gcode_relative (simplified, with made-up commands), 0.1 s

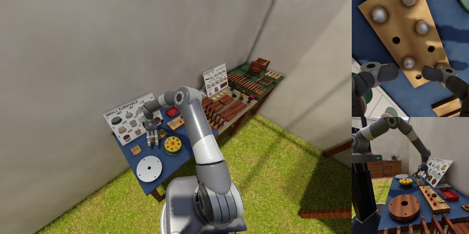R 592 297 840, -11 -1 -99, -99 -7 11, 32, tips 0 -29 158, 30 124 157, 0 27 160, -30 125 157. Base. Camera 18 150 1703, 66 -6 -75, -9 -100 0

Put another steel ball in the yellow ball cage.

G91 G1 X0.4 Y0.2 Z-2.6 A0.0 B0.0 C0.0 S30.5
M100 (thumb) 0.0 1.9 0.0
M100 (middle) 0.0 -2.2 0.1
